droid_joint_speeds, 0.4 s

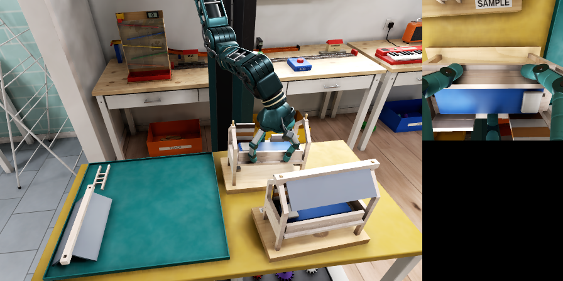R joints -64 40 59 24 -72 129, 302 511 124, 9 -5 -99, 36 -93 8, 94, tips 0 -55 152, 46 27 152, -49 28 154. Torso joints 811. Base. Camera 820 816 619, -55 -57 -61, -70 71 -4

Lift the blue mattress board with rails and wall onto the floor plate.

[0.10, -0.05, -0.03, 0.24, 0.07, -0.12, 0.47, 0.000, 0.000, 0.000, 0.000, 0.000, 0.000, 0.000, 0.000, 0.000, 0.000, 0.000, 0.000, 0.000]
